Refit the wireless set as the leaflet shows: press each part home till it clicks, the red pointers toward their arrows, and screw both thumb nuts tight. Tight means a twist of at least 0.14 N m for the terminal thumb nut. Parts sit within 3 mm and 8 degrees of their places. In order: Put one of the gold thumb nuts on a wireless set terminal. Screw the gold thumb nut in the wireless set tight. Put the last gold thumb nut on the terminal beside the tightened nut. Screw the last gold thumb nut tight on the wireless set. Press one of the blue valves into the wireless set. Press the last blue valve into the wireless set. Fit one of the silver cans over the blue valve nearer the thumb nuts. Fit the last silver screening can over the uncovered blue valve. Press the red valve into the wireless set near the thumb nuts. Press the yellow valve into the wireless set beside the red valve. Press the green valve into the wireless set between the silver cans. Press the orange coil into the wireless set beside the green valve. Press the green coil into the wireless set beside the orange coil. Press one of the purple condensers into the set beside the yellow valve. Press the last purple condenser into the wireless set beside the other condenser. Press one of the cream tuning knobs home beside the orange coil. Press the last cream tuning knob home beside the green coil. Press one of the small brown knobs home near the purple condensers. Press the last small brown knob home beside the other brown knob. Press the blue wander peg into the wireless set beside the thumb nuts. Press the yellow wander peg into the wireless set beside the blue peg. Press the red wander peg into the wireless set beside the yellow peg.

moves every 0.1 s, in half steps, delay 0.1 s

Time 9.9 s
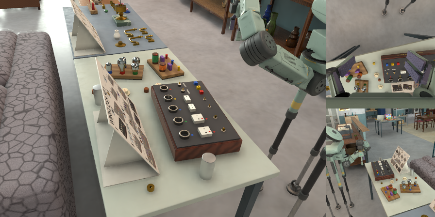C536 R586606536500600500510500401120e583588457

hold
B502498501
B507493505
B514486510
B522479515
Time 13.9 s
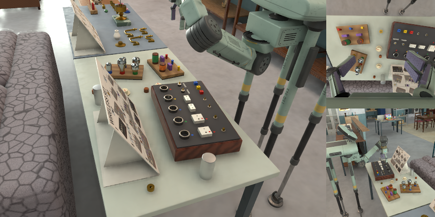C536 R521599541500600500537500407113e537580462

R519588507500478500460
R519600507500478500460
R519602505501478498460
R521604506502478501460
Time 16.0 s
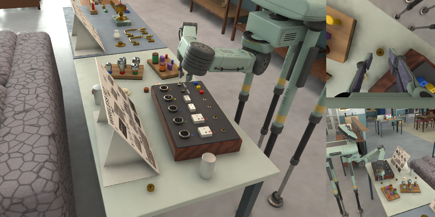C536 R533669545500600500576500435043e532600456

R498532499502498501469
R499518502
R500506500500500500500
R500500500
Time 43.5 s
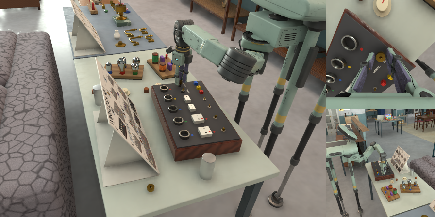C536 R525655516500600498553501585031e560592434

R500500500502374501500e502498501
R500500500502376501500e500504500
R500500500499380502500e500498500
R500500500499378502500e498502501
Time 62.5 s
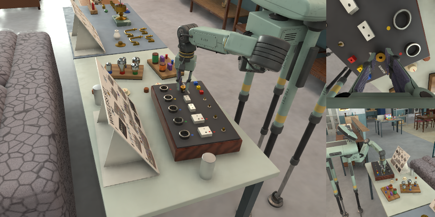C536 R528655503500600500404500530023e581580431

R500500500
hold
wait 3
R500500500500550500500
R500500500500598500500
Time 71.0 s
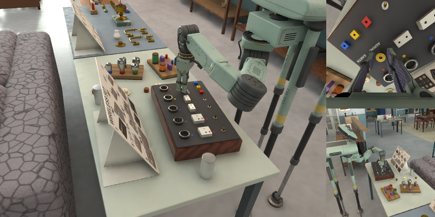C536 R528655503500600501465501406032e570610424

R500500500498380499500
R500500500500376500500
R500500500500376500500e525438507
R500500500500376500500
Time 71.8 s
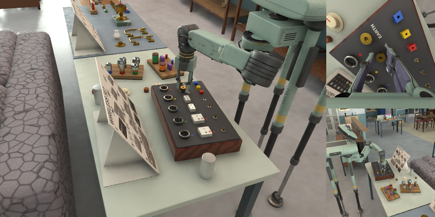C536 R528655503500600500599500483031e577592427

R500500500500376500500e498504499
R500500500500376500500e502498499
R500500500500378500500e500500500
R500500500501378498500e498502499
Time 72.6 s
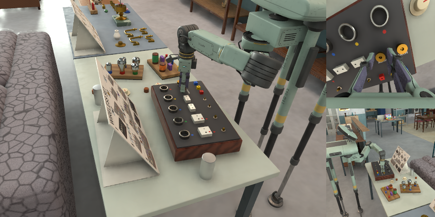C536 R528655503500600500506500600031e577592427

R501500498500378500500e496510499
R500500500500378500500e500502500
R500500500500378500500e498502499
R500500500501384498485e503490503
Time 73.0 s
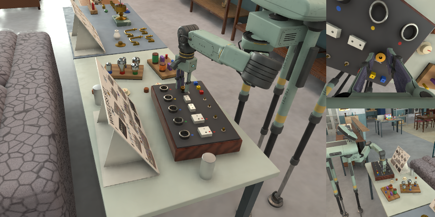C536 R528655503500600500419500559031e577592427

R500500500501428498500
R500500500500478500500
R500500500500544500500
R500500500500594500500
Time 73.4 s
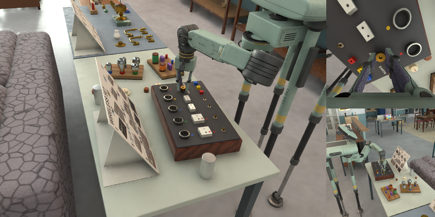C536 R528655503500600500410500543023e577592427

R500500500500618500500e477562486
R500500500499622502500
R500500500500622500490
R500500500500624500500
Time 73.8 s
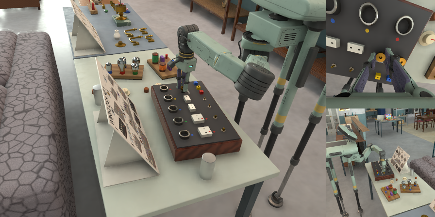C536 R528655503500600500463500593023e573601425

R500500500502624501500e492528498
R500500500502622501500
R500500500500624500500e501502498
R500500500500624500500e498504499
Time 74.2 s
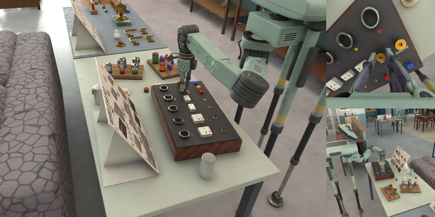C536 R528655503500600500558500582022e570609424

R500500500502624501500e504498499
R500500500500624500500e498506499
R500500500500626500500e504490499
R500500500500622500500e498502501
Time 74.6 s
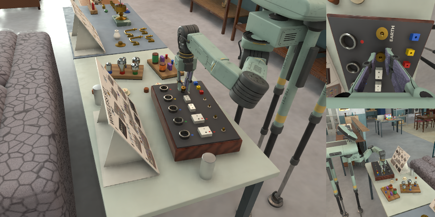C536 R528655503500600500598500517022e570609424

R500500500500624500500e502492501
R500500500500626500500e498506499
R500500500502622501500e502500501
R500500500502624501500e498510501
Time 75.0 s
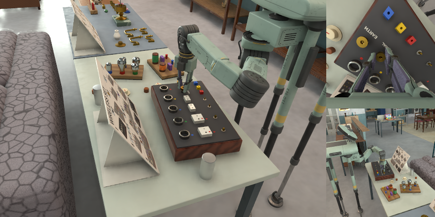C536 R528656503500600500575500434022e571608424

R500500500499624502500e502496501
R500500500499624502500e498508499
R500500500502624501500e504496499
R500500500500614500515
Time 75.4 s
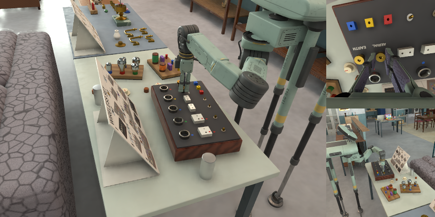C536 R528656503500600500486500401023e570609424

R500500500500576500508e499508498
R500500500502522501500
R500500500500456500500
R500500500500406500500
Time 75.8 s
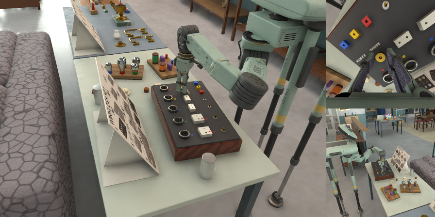C536 R528656503500600500466500406031e571608424

R500500500500382500500
R500500500500376500500
R500498500500378500500
R500498500500376500500e527438509
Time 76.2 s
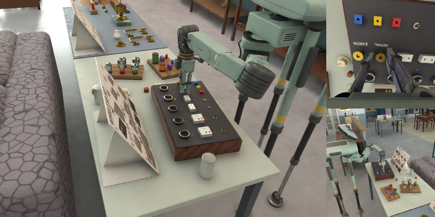C536 R528656503500600500550500413031e574597426

R500500500502376501500e517464507
R500500500502378501500e509482505
R500500500502376501500e502502501
R500500500500376500500e502498501
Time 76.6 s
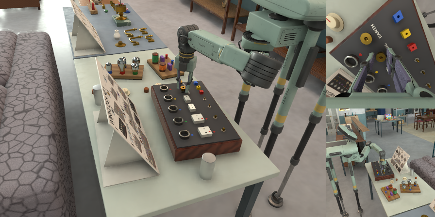C536 R528656503500600500596500473031e577592427

R500500500501376498500e500500500
R500500500501378498500e498502499
R500500500500378500500e500502500
R500500500500378500500e498506499
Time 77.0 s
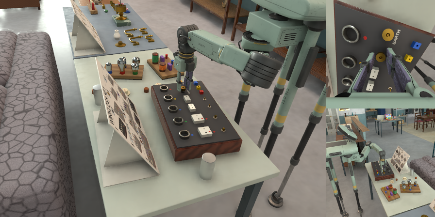C536 R528656503500600500575500566031e577592427

R500500500500376500500e498504499
R500500500500378500500e500498500
R502500501500376500500e500502500
R500500500501378498500e502496501
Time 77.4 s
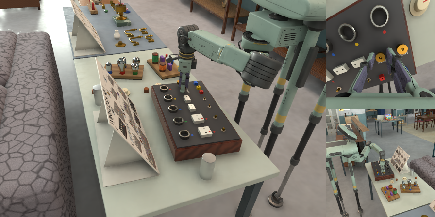C536 R528656503500600500496500600031e577592427

R500500500501376498500e498502499
R500500500500376500500e499496502
R500500500500378500500e502498501
R500500500500388500481e501496502
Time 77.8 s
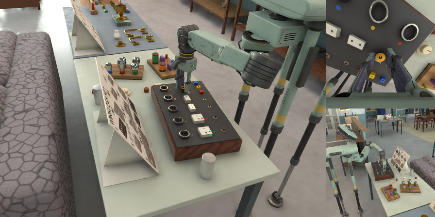C536 R528656503500600500420500559031e577592427

R500500500500426500500e500500500
R500500500500468500500
hold
hold
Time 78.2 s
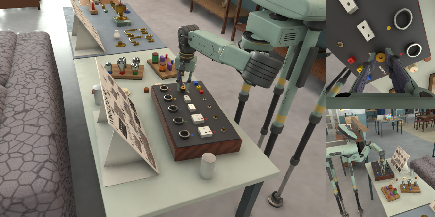C536 R528656503500600500404500529023e577592427

R500500500500548500500
R500500500500594500500
R500500500500614500500e478560488
R500500500500614500500
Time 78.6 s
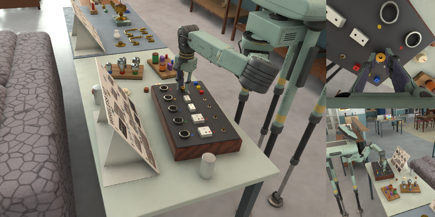C536 R528656503500600500425500566022e576596426

R500500500500616500500
R500500500500616500500
R500500500500616500500e488528499
R500500500500614500500e494512500
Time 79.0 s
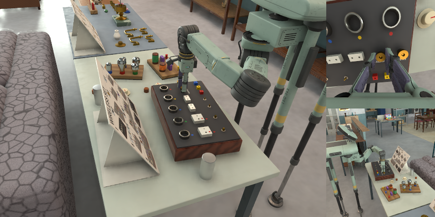C536 R528656503501600500500500600022e571607424

R500500500499614502500e500502500
R500500500499616502500e500502500
R499500502500616500500e502492499
R499500502500616500500e500496500
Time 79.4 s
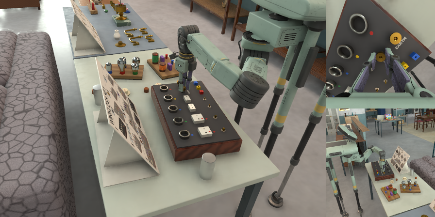C536 R528656503500600500574500567022e571609424

R499500502500616500500e500496500
R499500502500614500500e498502499
R499500502502618501500e498508499
R499500502502616501500e500504500
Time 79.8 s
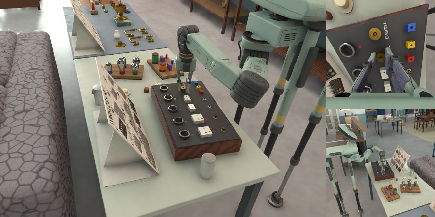C536 R528656502500600500598500480022e571609424

R499500502500614500500e499504498
R501500502500614500500e501498498
R502500501502618501500e502504499
R502500501502616501500e504496501
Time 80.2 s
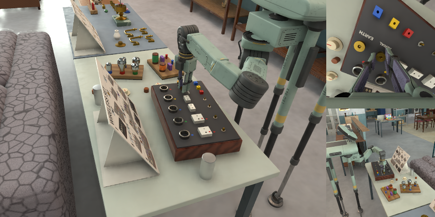C536 R528656503500600500560500420022e570609424

R502500501502610501500e500508500
R502500501502602501500e506492500
R502500501502588501500
R502500501500570500500e496508501
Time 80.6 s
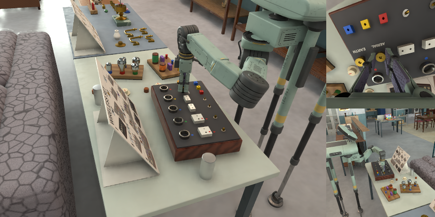C536 R528656503500600500481500402022e571608424

R502500501500552500500
R502500501500538500500
R502500501500522500500
hold
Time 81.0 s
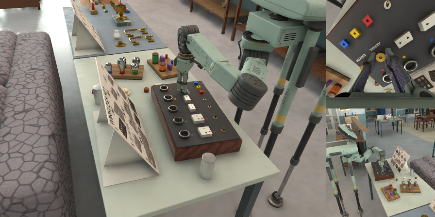C536 R528656503500600500455500411022e570611424

hold
R501500498500500500515
R501500498500500500510
hold
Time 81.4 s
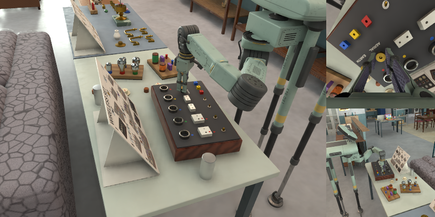C536 R528656503500600500455500411028e570611424

hold
R499496502500500500514
R499484502
R498466501500498500500e500468506
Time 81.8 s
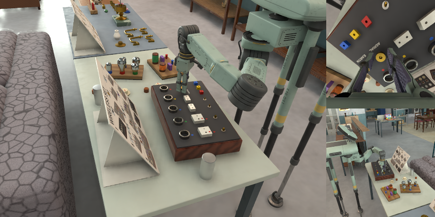C536 R528654503500600500455500411040e570611424

R487440511500488500500e500424516
R472424528500470500500e485400531
R448434556500442500500e447408552
R427458578501418498500e419426570
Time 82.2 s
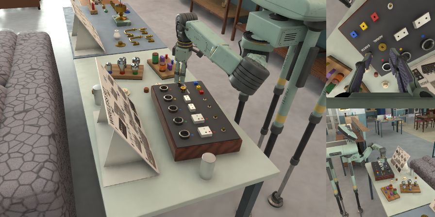C536 R524642507500600500469500405047e569598428

R414482589501406498500e401456577
R409494594500400500500e394486581
R408500596499398502500e392508585
R408504596499400502500e410500590
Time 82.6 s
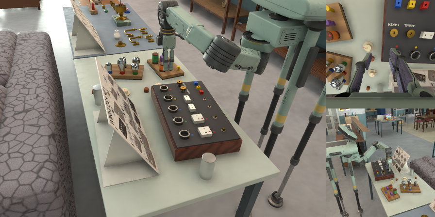C536 R504638528501600500544499410047e544588448

R406502597501396502500e414508597
R408502596499398502500e426504600
R408504596499398502500e438494608
R406504595499398504500e443502611
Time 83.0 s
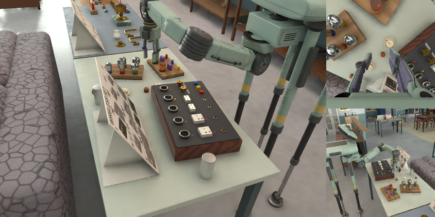C536 R487638545502600500589498455046e531588464

R406502597501396504500e446518616
R406506595501396502500e455516623
R406510597499396502500e466516634
R408518596499398502500e476516643
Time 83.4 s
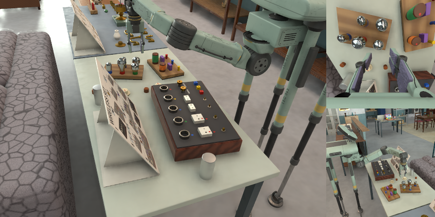C536 R468639565502600500596498527047e520590489

R420542584499410504500e484532630
R433562567499426504500
R458564541499454504500
R478550519499478504500
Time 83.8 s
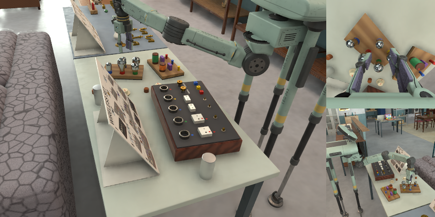C536 R453647582502600500565499576047e516596517

R493530504499492502500
hold
hold
hold
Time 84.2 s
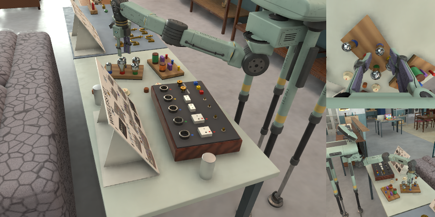C536 R451652583501600500560500580047e515600521

R498514499
R498530499
R499558498
R499574496
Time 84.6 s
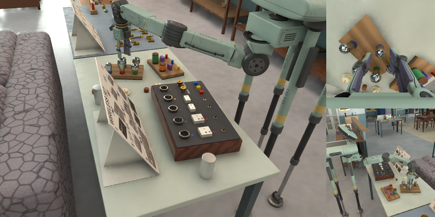C536 R451658583501600500560500580046e514602519

R499570498
R498548499501500502471
R500524500
hold
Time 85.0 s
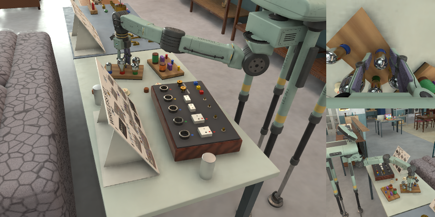C536 R451669583500600500560500580046e513607518

R500500500
hold
hold
hold
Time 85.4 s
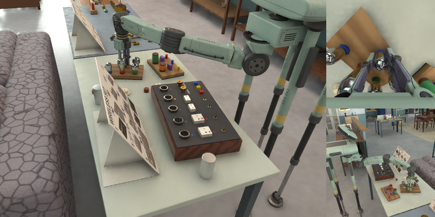C536 R451669582500600500560500580028e513607517

hold
hold
hold
R500484500
R500464500
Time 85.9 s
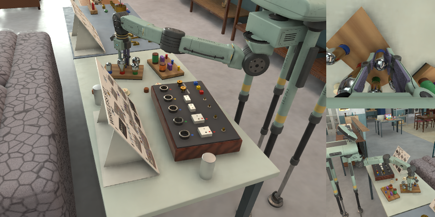C536 R451668582500600500560500580027e513607517

R500434500
R500414500
R503402495
R507402487
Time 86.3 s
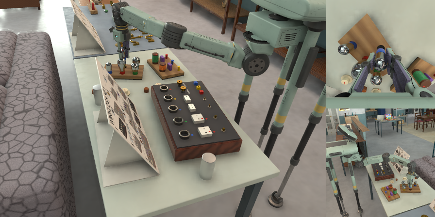C536 R451654582499600500560500580027e514602518

R522412462
R537428431
R553456400
R564482383
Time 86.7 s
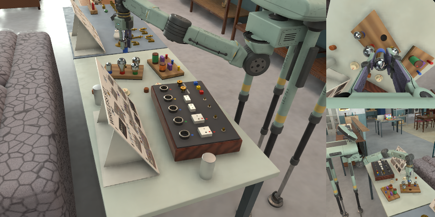C536 R456638572498600500560501580027e517592510

R570498376499500496500
R570500376e540502359
R571500374e547510363
R568500377
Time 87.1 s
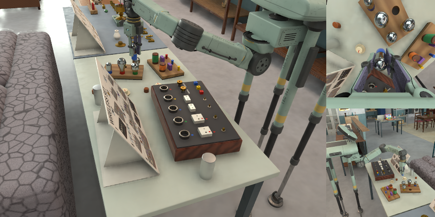C536 R472636544499600500561500580027e527587472

R569502373
R570502376
R568502377
R568502377
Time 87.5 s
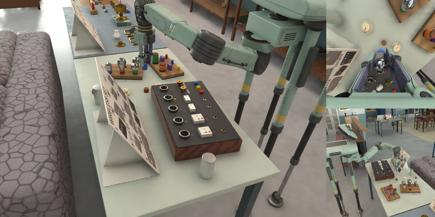C536 R487636518499600500560501580027e544587449

R570500376
R571500374
R570504376
R568510377e619518441
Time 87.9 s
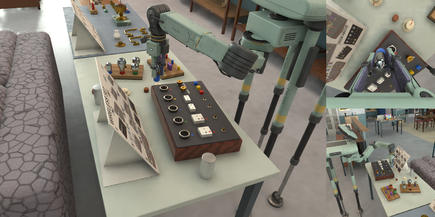C536 R499636495499600500560500580027e560589435

R567532381e619526449
R563550386e613540456
R547554415e581546468
R531544444e553536481
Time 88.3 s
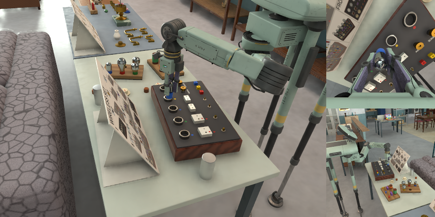C536 R513643472500600500560500580027e585595424

R515524475
R505510491
hold
hold
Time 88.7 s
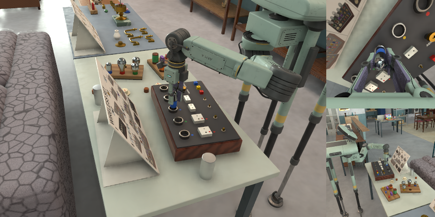C536 R515648467500600500560500580027e592600421

R500500500
R500502500
R499506498
R499508498
R500510500
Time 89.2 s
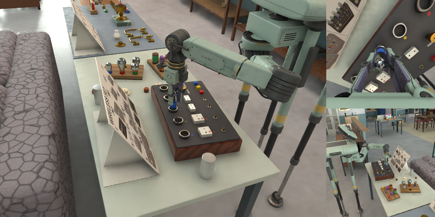C536 R515649467500600500560500580027e592600421

R500510500
R500510500
R500510500
R500512500
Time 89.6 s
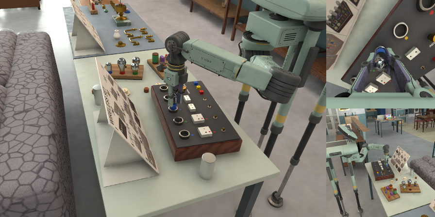C536 R515651467500600500560500580027e592602421

R500512500
R500510500
R500510500
R500510500
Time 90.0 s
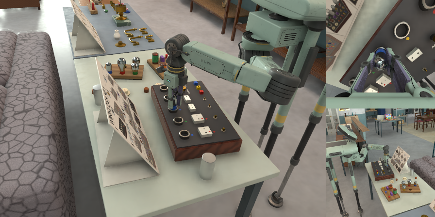C536 R515653467500600500560500580027e592602420

R498504499
R498500499
R498498499
hold
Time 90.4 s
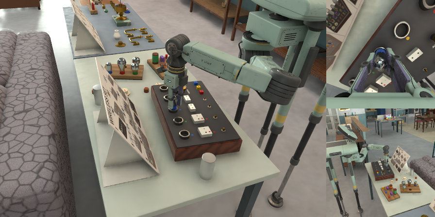C536 R515653467500600499561500580027e592602420

hold
R500500500500500500500
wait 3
R500500500500500500514
R500500500500500500511
hold
hold
